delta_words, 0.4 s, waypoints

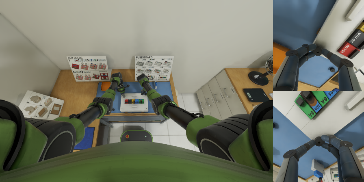R 100 933 438, -2 100 1, -80 -2 59, 14, tips 0 -16 143, 12 15 145, -12 14 146. L -145 933 434, -2 100 1, 42 2 -91, 14, tips 0 16 144, 12 -14 146, -12 -16 145. Base. Head 0 63. Camera 1027, 0 89 45, 100 0 0

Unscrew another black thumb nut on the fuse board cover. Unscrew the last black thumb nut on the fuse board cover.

R up 2 ccw 61 tipright 1 close 14t500520491i500486494m500484493 L left 1 up 2 ccw 62 tipright 1 close 14t500483493i500513495m500514495 B500500500 E500500
